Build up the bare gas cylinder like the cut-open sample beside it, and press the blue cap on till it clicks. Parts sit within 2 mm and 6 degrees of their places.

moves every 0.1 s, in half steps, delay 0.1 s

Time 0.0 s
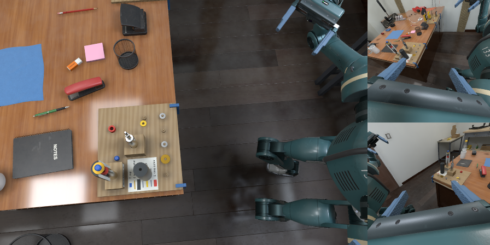C572 R582656365442532425420494560110e635710409 L577644234458552575590536525110e606679154

hold
B503498502
B511494507
B522489514
B532483520
B541479526
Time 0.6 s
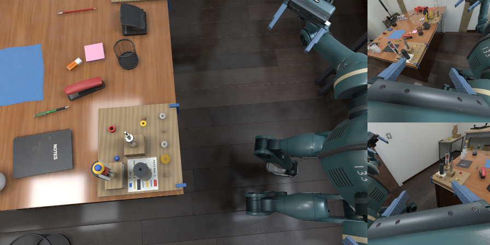C572 R574656367444532424418493558110e629710411 L573644236456552574589536528110e605679157

B548475530
B554473534
B557471535
B558471536
B556472535
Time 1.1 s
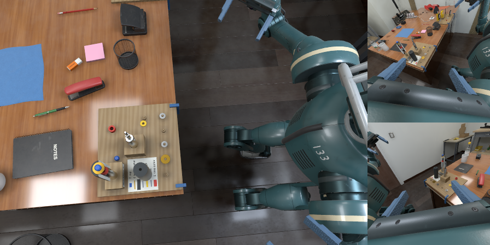C572 R538656375453532417412494547110e589710425 L553644245448552568585536538110e595680169

B553473534
B548476530
B540480525
B531484520
B520489514
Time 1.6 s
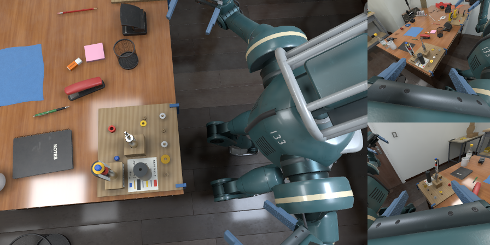C572 R504656378463532413407494537110e547710434 L534644251440552561580536548110e583679180

B510495507
hold
hold
hold
hold
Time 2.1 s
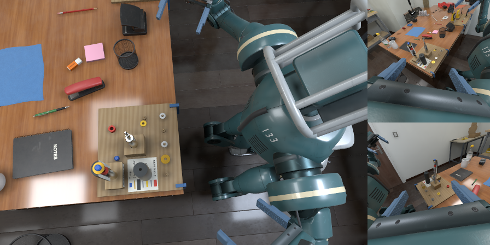C572 R499656378465532412407493535110e538710435 L531644251439552560579536549110e581679182

hold
R488514490500500500460
R474530478500500500460
R458546466502504498460
R448556457506510494460
R444564451510514492460
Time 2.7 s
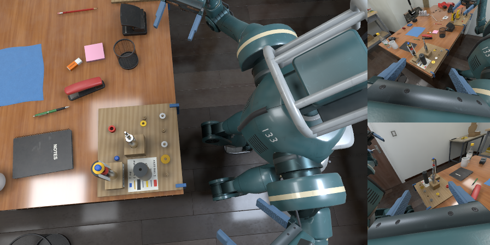C572 R494662374464533413407494536091e538714433 L531644251439552560579536549110e581679183

R440570449510516490460
R437572447510516490468
R435572447512518490500e486498494
R437570447512520490500e476496490
R437572447512520490500e470500484
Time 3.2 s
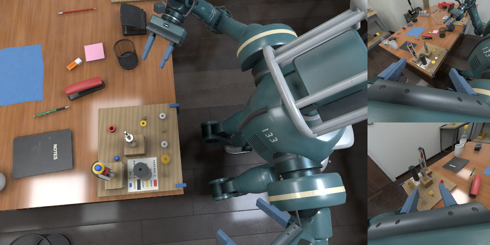C572 R479679361457543421412498547051e538715431 L531644251439552560579536549110e581679183

R437572447512518490500e462504476
R436570449510516490500e458510464
R436570449508514492500e460518456
R437570447506512494500e464524450
R437570447
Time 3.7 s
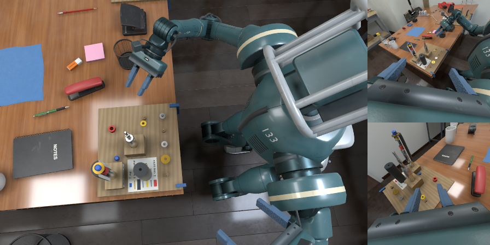C572 R462698347450555433420500560041e528717423 L531644251439552560579536549110e581679183

R437570447
R437570447
R438570449
R444562453
R454550462
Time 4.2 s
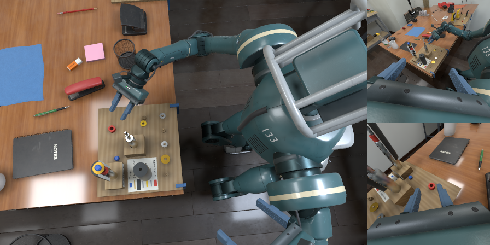C572 R444719330449557436422500562041e521724409 L531644251439552560579536549110e581679183

R466538472
R476526482
R486512492
R494504498
hold
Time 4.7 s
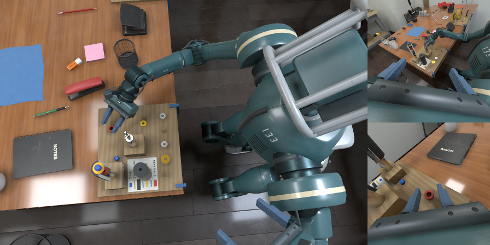C572 R436728323449557436422500563041e519726402 L531644251439552560579536549110e581679183

hold
hold
R502508496
R504516494
R504520494
R502518496
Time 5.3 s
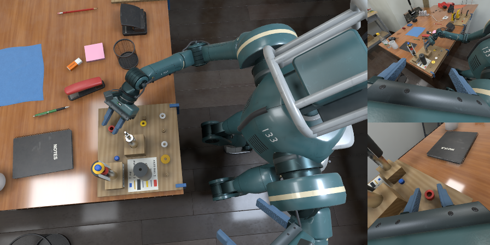C572 R436730323448557436422500563041e519727401 L531644251439552560579536549110e581680183

R502518498
R500516500
R500510500
R500504500
hold
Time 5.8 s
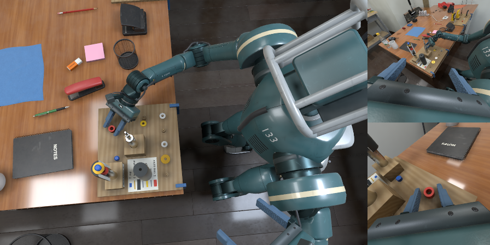C572 R437734322448557436422500563041e521728401 L531644251439552560579536549110e581680183

R500500500500500500479
hold
hold
hold
hold
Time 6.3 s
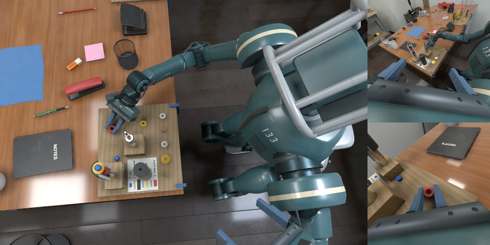C572 R437734322448557436422500563024e521728401 L531644251439552560579536549110e581680183

hold
R500500500500500500495
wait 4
R500484500
R502466498
R506446494
R510434488
R512420484e468478486
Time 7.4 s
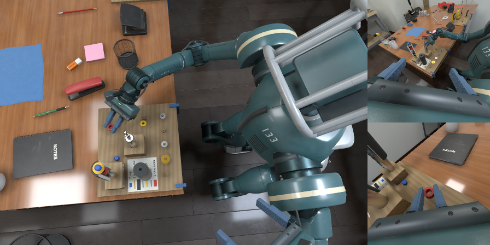C572 R437725321448557436422500563024e518726401 L531644251439552560579536549110e581680183

R516408482e464474480
R520406480500498498500
R524406478
R528406474500494500500
R532410472500490500500
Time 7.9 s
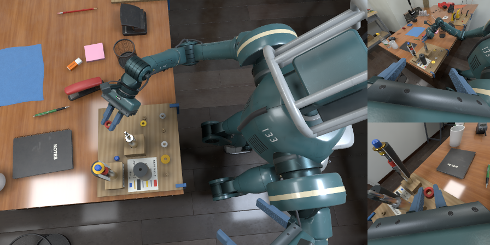C572 R443701316450557436421500562024e509718397 L531644251439552560579536549110e581679183

R538414470500488500500
R544422468500490500500
R546442468
R546464470e486488472
R538488476
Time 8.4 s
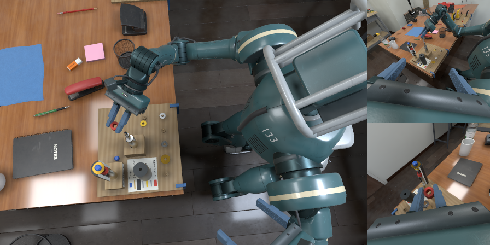C572 R454681308454558432417500556024e500707390 L531644251439552560579536549110e581680183

R528500484
R516504492
hold
R500502500
hold
hold
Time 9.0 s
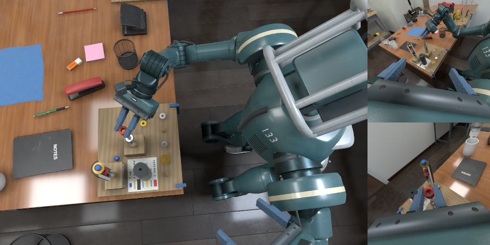C572 R459681305454557432417500556024e499708387 L531644251439552560579536549110e581679183

R500500500
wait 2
R500506500
R500514500
R500524502
R500532500
R500530500
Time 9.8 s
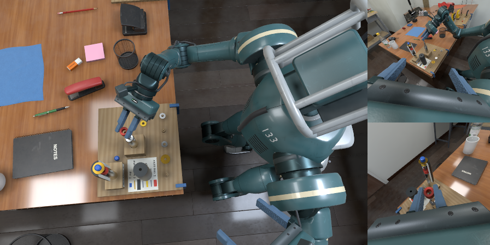C572 R459684305454557432417500556024e500710388 L531644251439552560579536549110e581679183

R500524500
R500520500
R500516500
R500512500
R500512500
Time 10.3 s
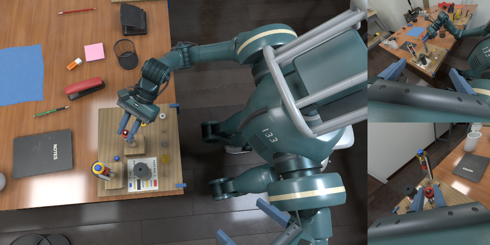C572 R459690305454557432417500556024e503714390 L531644251439552560579536549110e581680183

R500518500
R500524500
R500528500
R500530500
R500528500
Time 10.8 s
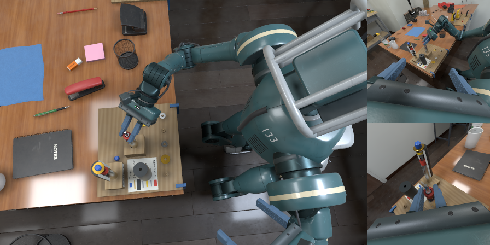C572 R459696305454557432417500556024e506717392 L531644251439552560579536549110e581680183

R500524500
R500516500
R500510500
hold
hold
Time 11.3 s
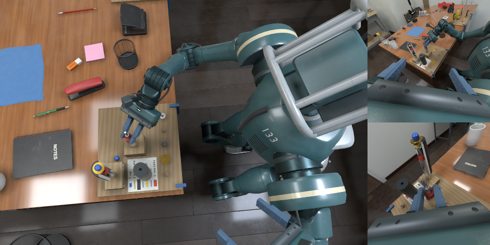C572 R460700305454557432417500556024e509720393 L531644251439552560579536549110e581679183

R500504500502500498518
hold
hold
hold
R500498502
R510488512500498500500
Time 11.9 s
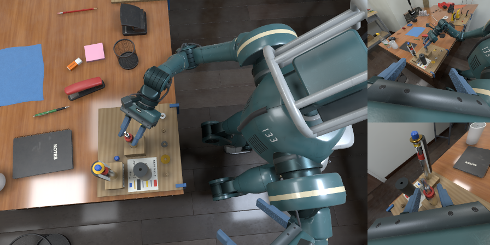C572 R460701305455558432417500556042e508719393 L531644251439552560579536549110e581680183

R522480522500494500500
R534492524502490500500
R544512520504486500500e520512524
R554540511504478498500
R562562503504472498500
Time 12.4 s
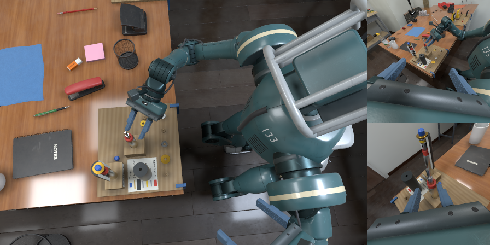C572 R466700310459559430413500550042e510720398 L531644251439552560579536549110e581680183

R562576497506468496500
R560582491506466496500
R554578487506470498500
R544568488506476498500
R528552492504484498500
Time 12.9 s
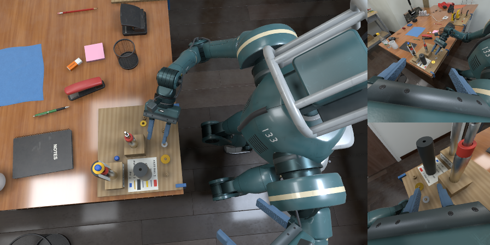C572 R483719309481563425403500524042e522727405 L531644251439552560579536549110e581680183

R512538498502490498500
R506520500
R502506500
hold
hold
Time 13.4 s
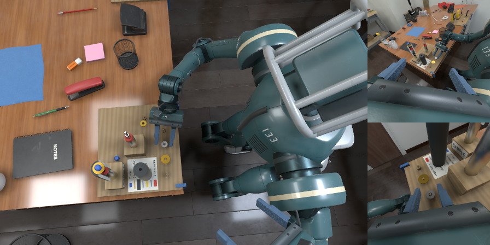C572 R487728308489565425401501515042e525729407 L531644251439552560579536549110e581680183

hold
R500506500
R500512500
R500514500
R500514500
R500514500
R500512500
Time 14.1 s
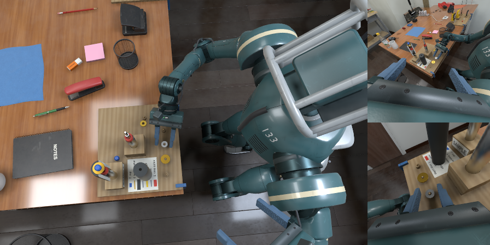C572 R487730308489565425401501515042e527730407 L531644251439552560579536549110e581679183

hold
R500502500
R500502500500500500478
hold
hold
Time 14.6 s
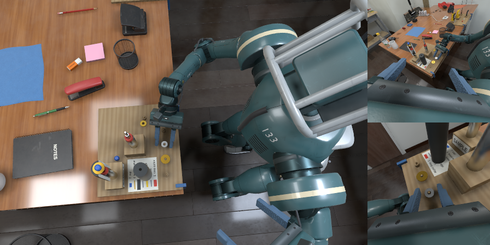C572 R487732308489565425401501515038e527730407 L531644251439552560579536549110e581679183

hold
hold
hold
R500498500500500500496
hold
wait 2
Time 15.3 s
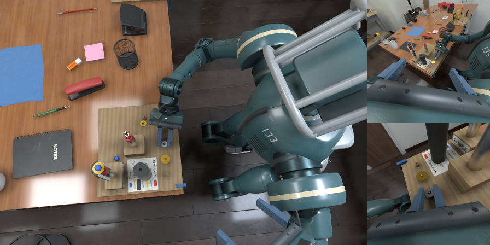C572 R487732308489565425401501515023e527730407 L531644251439552560579536549110e581680183

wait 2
R500482500
R500462500500502500500
R496440500500508502500e474490486
R492424502500514500500e466486480
R482408504500520500500
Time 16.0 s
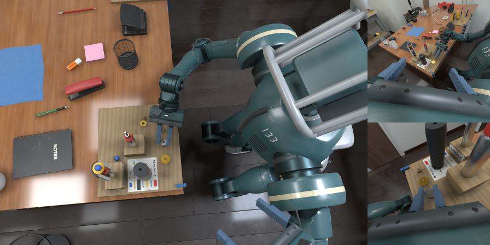C572 R486722308485565425402500519023e524728406 L531644251439552560579536549110e581680183

R474400504498526500500
R464398504500528500500
R456398504500528500500
R444404501500528500500
R436414497498526502500
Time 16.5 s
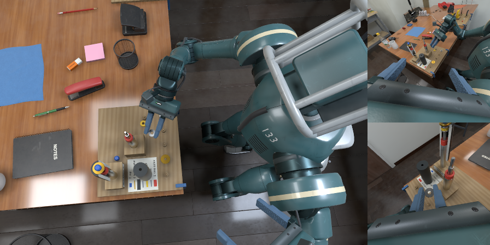C572 R477696309468565431409500542023e508717398 L531644251439552560579536549110e581680183

R434434491498522502500e458452460
R438456487500516500500
R450476488500510500500
R464490490
R480498494
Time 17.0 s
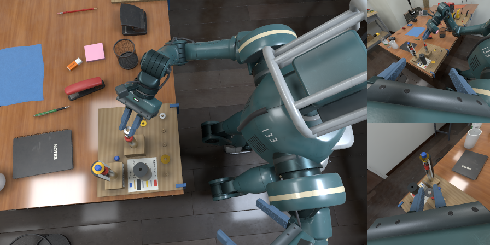C572 R461683307458565436417500556023e498705389 L531644251439552560579536549110e581679182

hold
hold
R500502500
hold
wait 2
R500502500
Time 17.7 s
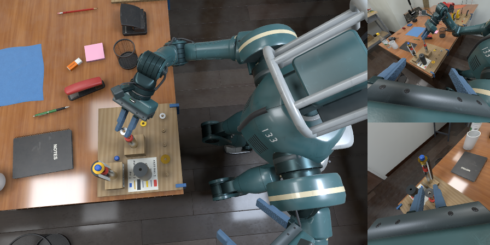C572 R460683306457564436417500556023e497704388 L531644251439552560579536549110e581679182

R500506500
R502510500
R502512500
R500510498
R498510500
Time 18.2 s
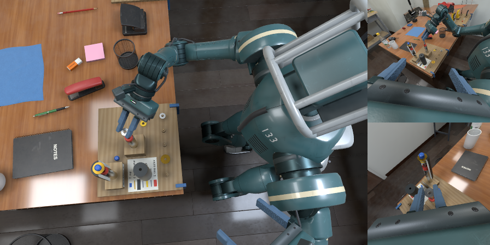C572 R460685306457564436417500556023e498706388 L531644251439552560579536549110e581679182

R500510500
R500510500
R500510500
R500510500
R500510500
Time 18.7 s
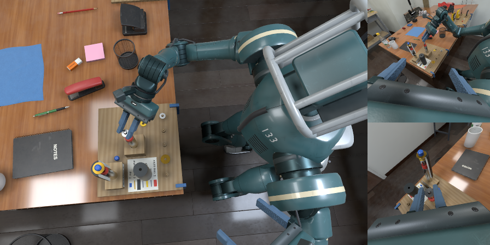C572 R460687306457564436417500556023e499707389 L531644251439552560579536549110e581679182

R500510500
R500510500
R500510500
R500510500
R500510500
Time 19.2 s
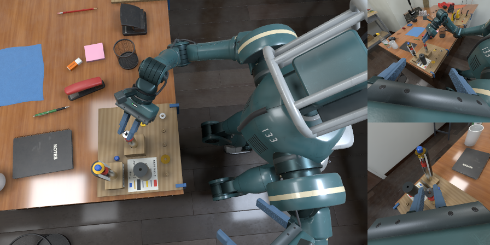C572 R460690306457564436417500556023e500709390 L531644251439552560579536549110e581679182

R500510500
hold
hold
R500502500500500500518
hold
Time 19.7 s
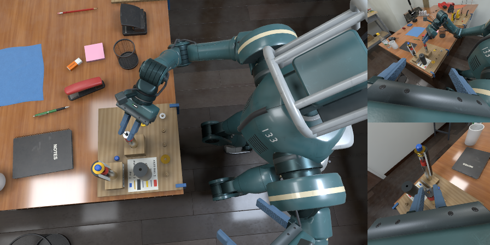C572 R460691306457564436417500556023e501710391 L531644251439552560579536549110e581679182

hold
hold
hold
R502496506
R508488516
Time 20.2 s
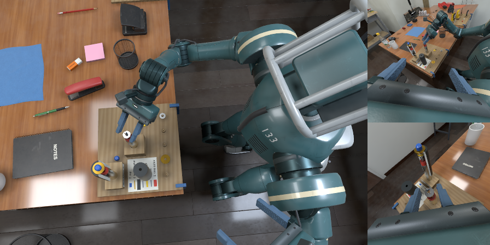C572 R460692306457564436417500556041e501710391 L531644251439552560579536549110e581679182

R514494526
R516512536
R514536542500494500500e536532542
R512556546498488502500e553544553
R512572546496482502500e567548563
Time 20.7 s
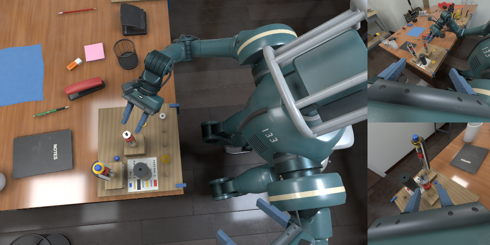C572 R463695315459564435415500553041e505713398 L531644251439552560579536549110e581679183

R510582544494480502500e575546563
R508586540494478504500e575540555
R506588534494478504500
R504582528494482502500
R502570522496488502500
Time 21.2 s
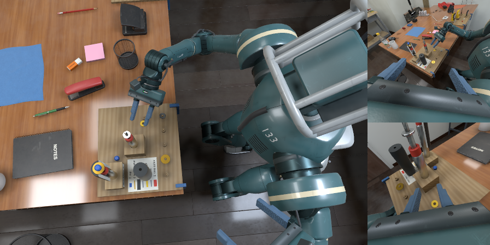C572 R466718326471559424407500536041e525724413 L531644251439552560579536549110e581680183

R500556514
R500542508500498500500
R500526504
hold
R500502500
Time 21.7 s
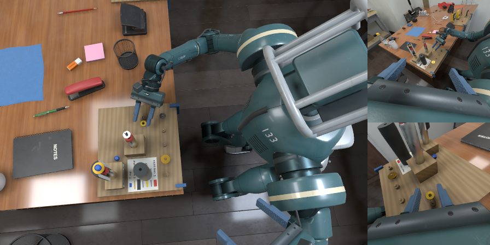C572 R466729328473557422405500532041e533728416 L531644251439552560579536549110e581679183

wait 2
R502506500
R502512500
R502514500
R502514500
R500514500
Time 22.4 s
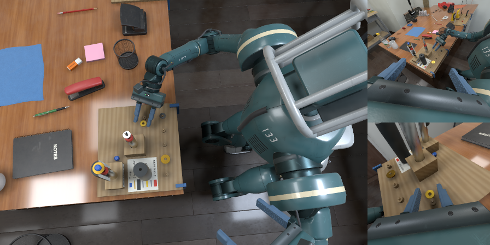C572 R466731328473557423405500533041e534728416 L531644251439552560579536549110e581679183

R500512500
R500508500
hold
hold
R500500500500500500479
hold
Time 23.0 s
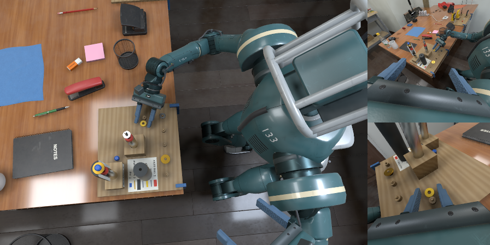C572 R466734328473557422405500533041e535729416 L531644251439552560579536549110e581679183

hold
hold
hold
hold
R500500500500500500495
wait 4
R500482498
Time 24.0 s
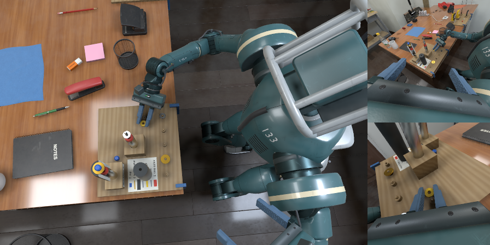C572 R466734328473557422405500533023e535729416 L531644251439552560579536549110e581679183

R500460498
R498438498500506500500
R496420496500510500500e466484492
R494404492500514500500e454480484
R492396486500518500500
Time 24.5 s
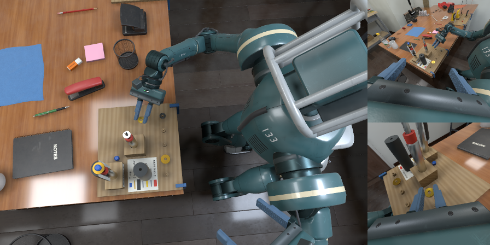C572 R466719328470557424407500537023e530726416 L531644251439552560579536549110e581679183

R490394478500520500500
R488394470500520500500
R486402458500518500500
R485410448498516500500
R485430440498510500500
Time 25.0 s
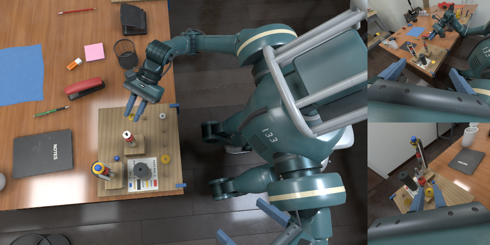C572 R462691319457558431415500553023e511715406 L531644251439552560579536549110e581679183

R489452438
R490476450e472480450
R494490462e484492462
R498498480500500500500
R498500492
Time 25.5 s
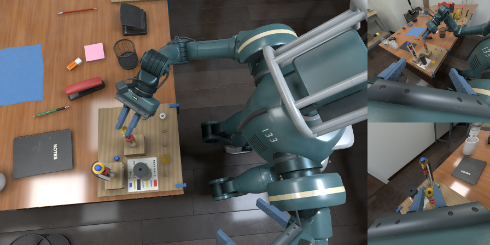C572 R460682306455557432417500555023e500707391 L531644251439552560579536549110e581679183

hold
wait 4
R502502500
R502506502
R502510502
R500512500
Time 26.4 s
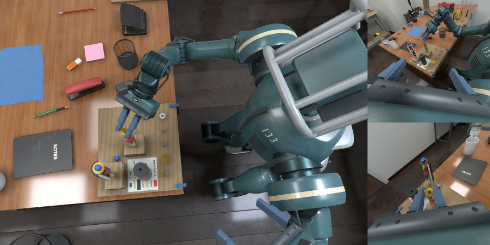C572 R460683306455557432417500556023e500707391 L531644251439552560579536549110e581679182

R500512500
R500510500
R500510500
R500510500
R500512500
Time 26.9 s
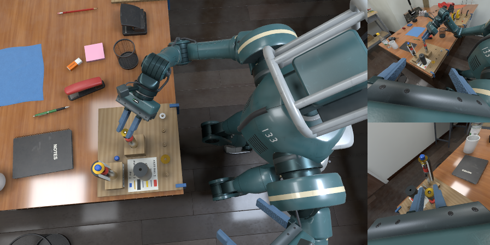C572 R460685306455557432417500555023e501709392 L531644251439552560579536549110e581679182

R500512500
R500510500
R500510500
R500510500
R500512500
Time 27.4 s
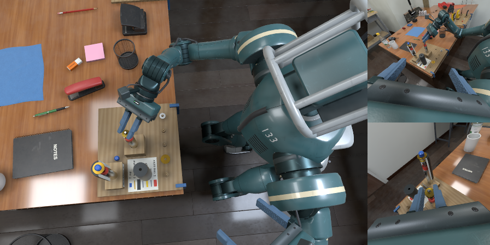C572 R460688306455557432417500556023e502711393 L531644251439552560579536549110e581679182

R500510500
hold
hold
R500502500502500500517
hold
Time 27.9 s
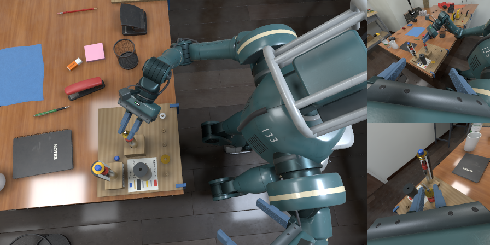C572 R460690306454557432417500556023e503712393 L531644251439552560579536549110e581679182

hold
hold
R500498502
R508492512
R518488524500496500500
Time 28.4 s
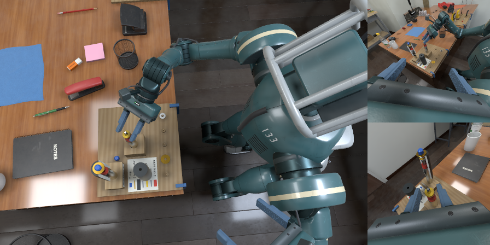C572 R460690306454558432417499555040e503712393 L531644251439552560579536549110e581679182

R528502536500488498500
R534524544502482498500
R542548548504476498500
R545564552504470498500e561536563
R545572552504464498500e569534561
